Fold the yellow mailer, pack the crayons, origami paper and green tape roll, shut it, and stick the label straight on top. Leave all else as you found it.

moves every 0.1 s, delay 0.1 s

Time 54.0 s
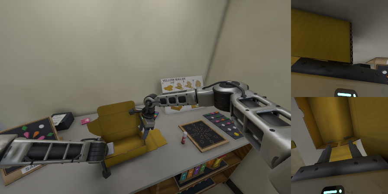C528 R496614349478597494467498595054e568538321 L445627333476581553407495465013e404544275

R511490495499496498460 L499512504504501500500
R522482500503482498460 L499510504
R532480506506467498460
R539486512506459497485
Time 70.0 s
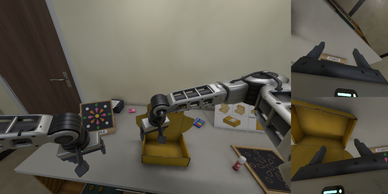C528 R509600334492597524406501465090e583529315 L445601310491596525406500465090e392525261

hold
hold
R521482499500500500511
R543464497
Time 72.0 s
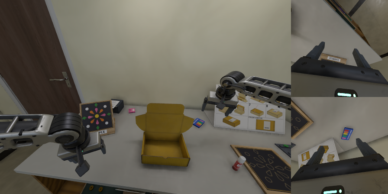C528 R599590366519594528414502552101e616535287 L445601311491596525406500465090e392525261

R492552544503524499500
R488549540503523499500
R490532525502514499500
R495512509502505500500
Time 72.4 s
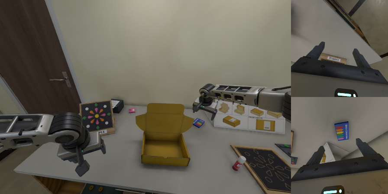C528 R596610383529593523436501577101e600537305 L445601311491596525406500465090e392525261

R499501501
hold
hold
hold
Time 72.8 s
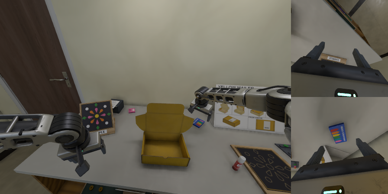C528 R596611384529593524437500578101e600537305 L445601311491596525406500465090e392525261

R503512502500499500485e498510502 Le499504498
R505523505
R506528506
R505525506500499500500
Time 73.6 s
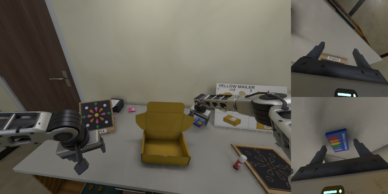C528 R598625386529593524436500577086e595544309 L445599311491596525406500465090e392524261

hold
R500500500500500500467
hold
hold
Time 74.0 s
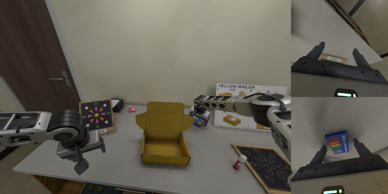C528 R598625386529593524436500577069e595544309 L445599311491596525406500465090e392524261

hold
R500500500500500500497
R500500500500500500496
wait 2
R500490500
R501477499
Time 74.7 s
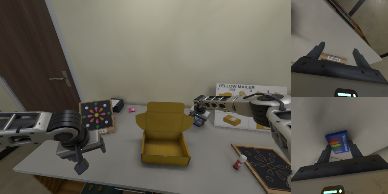C528 R598624386529593524436500577055e595543308 L445599311491596525406500465090e392524261

R505459494500496500500
R507446487500493500500
R501440481500491500500
R491441478500491500500
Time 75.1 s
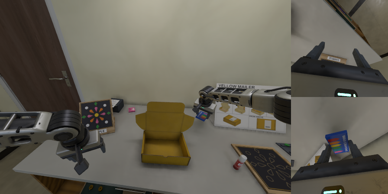C528 R600603381526593527430500571055e606535300 L445599311491596525406500465090e392524261

R481444475499491500500
R475447473499491500500
R470450472500491500500
R467453471500491500500
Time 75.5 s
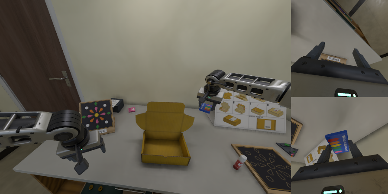C528 R590580370523593531421499561055e613532291 L445599311491596525406500465090e392524261

R463457470499491500500e502489495
R459460469499491500500
R456463468499491500500
R454468467499491500500
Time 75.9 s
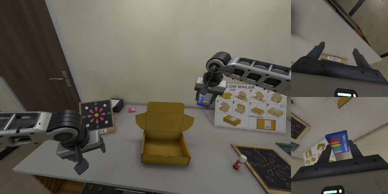C528 R573563357519592533413500550055e613528289 L445599311491596525406500465090e392524261

R451473466499491500500
R449478465499491500500
R447487464499491500500e483479513
R446498464499491500500e481479514
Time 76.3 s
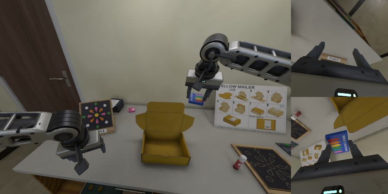C528 R552553343515592535408500538055e608521294 L445599311491596525406500465090e392524261

R450516467499491500500
R456533471499491501500
R468548478499491501500
R480558486499490501500
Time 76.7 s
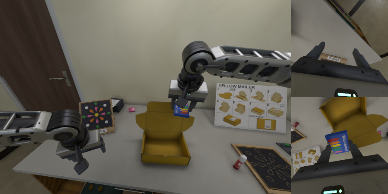C528 R535565331510592537403500526055e601518301 L445599311491596525406500465090e392524261

R491564493499490500500e499520508
R499565497500491500500e504524504
R506564501500491501500e509525498
R509560503500491501500
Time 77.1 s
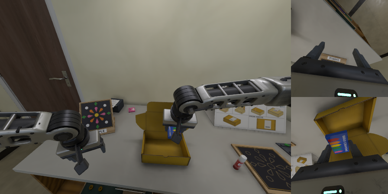C528 R534592330505593537401500512055e602528302 L445599311491596525406500465090e392524261

R507537502
R503513500500498500500
hold
hold
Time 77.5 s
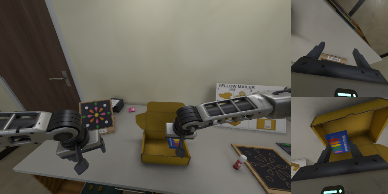C528 R535602330503593538400500507055e603532302 L445599311491596525406500465090e392524261

hold
hold
R500499501
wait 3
R500519504
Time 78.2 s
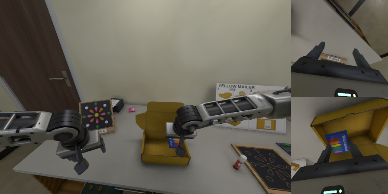C528 R535602330503593538400500507055e603532302 L445599311491596525406500465090e392524261

R500538508
R500547511
R501543511
R501532507
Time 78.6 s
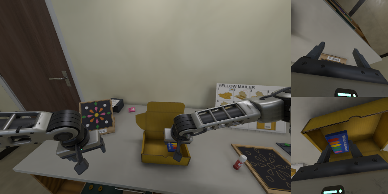C528 R535617334503593537400500507055e599539305 L445599311491596525406500465090e392524261

R500519502
R500508500e496500503
R500502500500500500511
hold
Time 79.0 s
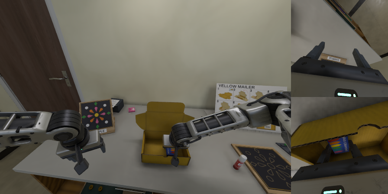C528 R536624335503593538400500507055e598540307 L445599311491596525406500465090e392524261

hold
hold
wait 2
R500485498
R500470495499499500504
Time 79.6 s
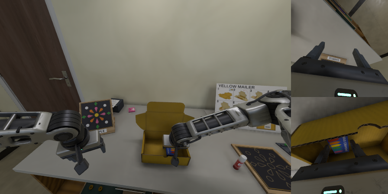C528 R536624335503593537400500507066e598539306 L445599311491596525406500465090e392524261

R502462491493493499500
R505460487486487498500
R510460486483483498500
R512462485482482498500
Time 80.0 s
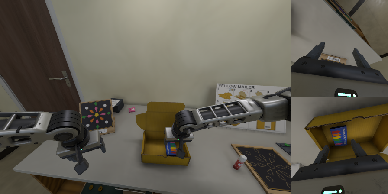C528 R537607331500597525400502494070e605533300 L445599311491596525406500465090e392524261

R503469481482482498500
R492478479484483498500
R491489486490489498500
hold
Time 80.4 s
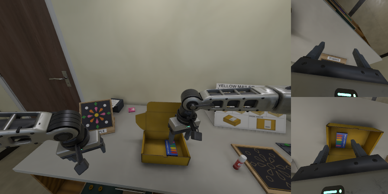C528 R537596323499600502405500469070e605529300 L445599311491596525406500465090e392524261

R500500499
hold
hold
hold
R501501501
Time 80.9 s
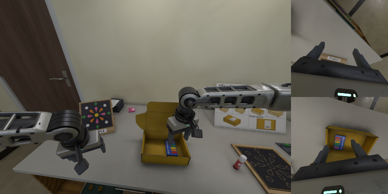C528 R537595322500600500405500468070e605529300 L445599311491596525406500465090e392524261

hold
R500501500
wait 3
B500500498
B500500491
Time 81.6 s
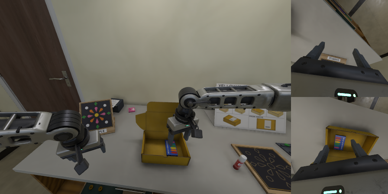C528 R537596322500600500405500468070e605529300 L445599311491596525406500465090e392524261

B500500481
B500500471
R501500500 L501500500 B500500461
B500500452
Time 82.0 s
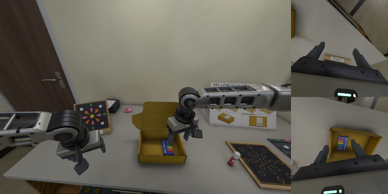C528 R537596322500600500405500468070e606530298 L445599311491596525406500465090e393524263

R501500500 B500500444
R501500500 L501500501 B500500438
B500500432
B500500426
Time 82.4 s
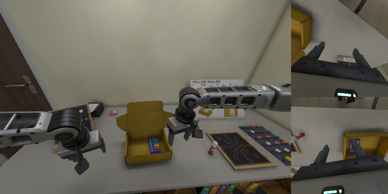C528 R537596322500600500405500468070e607530297 L446599311491596525406500465090e393524264

B500500422
B500500420
B500500419
B500500418
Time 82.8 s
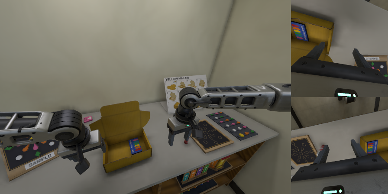C528 R537596322500600500405500468070e607530296 L446599311491596525406500465090e394524265

B500500419
B500500422
B500500427
B500500432
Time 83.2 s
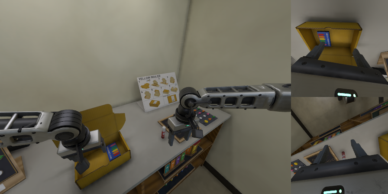C528 R537596322500600500405500468070e607530297 L446599311491596525406500465090e393524264

B500500437
B500500444
B500500452
B500500461
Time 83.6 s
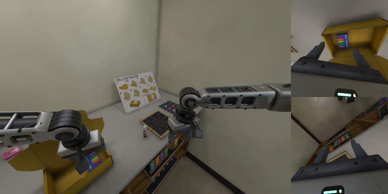C528 R537596322500600500405500468070e606530298 L446599311491596525406500465090e393524263

L499500499 B500500471
R499500500 B500500481
B500500491
L499500500
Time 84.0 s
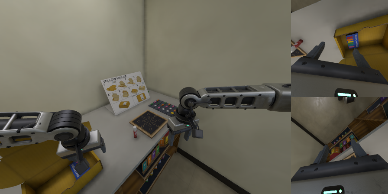C528 R537596322500600500405500468070e605530299 L446599311491596525406500465090e392524261

hold
hold
hold
L481487486500500500511
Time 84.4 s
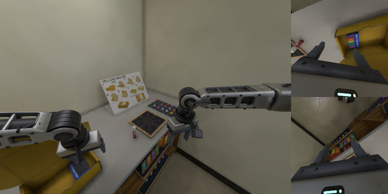C528 R537596322500600500405500468070e605530300 L445599311491596525406500465090e392524261

L461473473
L452467467
L453468467
L453468468e478500435
